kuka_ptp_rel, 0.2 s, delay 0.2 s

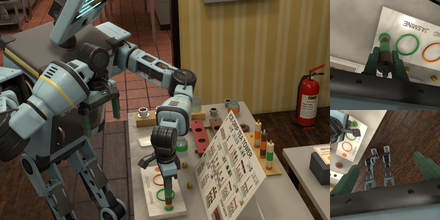R joints 117 37 -64 112 -72 115 -100, 400 -166 434, 0 0 -100, 0 -100 0, 110. L joints 95 11 -91 81 -104 84 122, 491 7 117, 0 1 -100, -77 63 1, 24. Torso joints 458. Base. Camera 1224 -881 1055, -55 68 -48, 79 61 -6

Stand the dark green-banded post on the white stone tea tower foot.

L: GRIP(14.2)
